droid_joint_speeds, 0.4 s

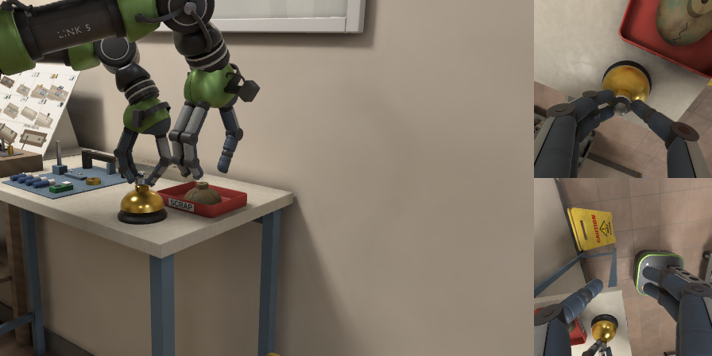R joints 27 -3 110 21 -77 146, 456 -372 1037, -7 0 -100, -99 -14 7, 50, tips 0 -34 145, 12 33 146, -12 33 147. L joints -37 18 71 16 -60 151, 498 -119 963, -5 10 -99, 46 -88 -12, 21, tips 0 19 146, 12 -20 147, -12 -17 146. Torso joints 836. Base. Camera 12 -927 1196, 70 68 -24, 70 -71 4

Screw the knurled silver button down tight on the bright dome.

[0.00, 0.00, 0.00, 0.00, 0.00, 0.00, 0.60, 0.000, 0.000, 0.000, 0.000, 0.000, 0.000, 0.000, 0.000, 0.000, 0.09, 0.17, -0.28, 0.60, -0.69, -1.77, 0.99, 0.000, -0.040, -0.015, 0.000, 0.032, -0.009, 0.000, 0.019, -0.008, 0.000, 0.000, 0.000, 0.000]
